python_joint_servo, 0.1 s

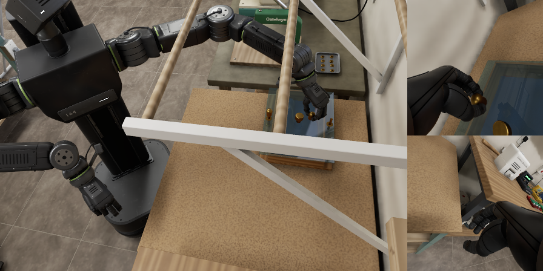R joints 120 29 -121 119 -114 55 -95, 490 -41 148, 0 1 -100, 97 26 0, 20, tips 13 23 105, 20 56 105, 6 55 105, -8 34 55, -18 33 50. L joints 104 84 -108 68 94 -50 -1, 503 635 123, 0 -1 -100, -96 -27 0, 11, tips 13 -25 104, 20 -49 105, 6 -49 105, -8 -35 47, -18 -35 43. Torso joints 590. Base. Camera 980 108 937, -58 18 -79, 45 89 -12
right.servo_j([2.095, 0.515, -2.103, 2.083, -1.996, 0.961, -1.650])
right.gripper.move(0.020)
right.move_thumb(0.013, 0.023, 0.105)
right.move_index(0.020, 0.056, 0.105)
right.move_middle(0.006, 0.055, 0.105)
right.move_ring(-0.008, 0.034, 0.055)
right.move_little(-0.018, 0.033, 0.050)
left.servo_j([1.813, 1.459, -1.883, 1.181, 1.639, -0.868, -0.011])
left.gripper.move(0.011)
left.move_thumb(0.013, -0.025, 0.104)
left.move_index(0.020, -0.049, 0.105)
left.move_middle(0.006, -0.049, 0.105)
left.move_ring(-0.008, -0.035, 0.047)
left.move_little(-0.018, -0.035, 0.043)
torso.move(0.590)
base.move(0.000, 0.000, 0.000)

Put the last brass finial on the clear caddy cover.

right.move_thumb(0.012, 0.022, 0.105)
right.move_middle(0.006, 0.056, 0.106)
right.move_ring(-0.009, 0.034, 0.055)
right.move_little(-0.018, 0.033, 0.049)
left.servo_j([1.800, 1.344, -1.914, 0.955, 1.614, -0.853, 0.115])
left.gripper.move(0.000)
left.move_thumb(0.014, -0.035, 0.101)
left.move_index(0.019, -0.044, 0.103)
left.move_middle(0.005, -0.043, 0.102)
